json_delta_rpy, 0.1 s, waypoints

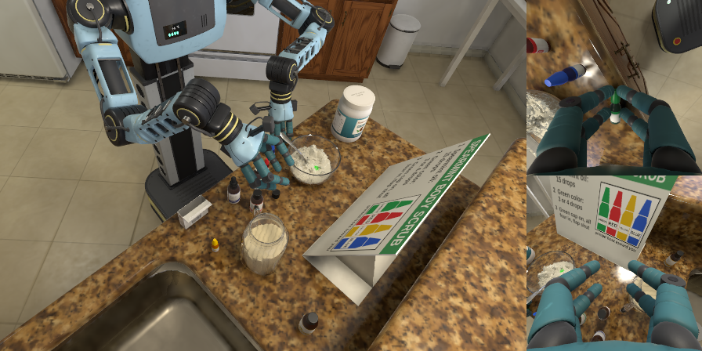R 655 -120 1135, 62 45 -64, 59 -81 0, 36, tips 19 -26 131, 19 26 131, -19 26 131, -19 -26 131. L 451 94 932, 21 -8 -97, -88 42 -23, 2, tips 19 10 130, 19 -8 130, -19 -12 131, -19 15 131. Base. Camera 927 -445 1681, -42 43 -80, 64 76 7

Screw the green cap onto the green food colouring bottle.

{"right": {"position": {"x": 1.0, "y": -0.3, "z": -0.6}, "rotation": {"roll": 0.1, "pitch": 0.1, "yaw": 0.2}, "thumb": {"thumb_x": 0.0, "thumb_y": -0.2, "thumb_z": 0.0}, "index": {"index_x": 0.0, "index_y": 0.4, "index_z": 0.0}, "middle": {"middle_x": 0.0, "middle_y": -1.1, "middle_z": -0.4}, "ring": {"ring_x": 0.0, "ring_y": 1.1, "ring_z": -0.4}}, "left": {"position": {"x": 0.6, "y": 0.1, "z": 0.1}, "rotation": {"roll": 0.2, "pitch": 0.5, "yaw": -0.4}, "grip": 0.00, "thumb": {"thumb_x": 0.0, "thumb_y": -2.6, "thumb_z": -1.0}, "index": {"index_x": 0.0, "index_y": 4.0, "index_z": -1.0}, "middle": {"middle_x": 0.0, "middle_y": 9.2, "middle_z": -3.4}, "ring": {"ring_x": 0.0, "ring_y": -8.3, "ring_z": -2.8}}}
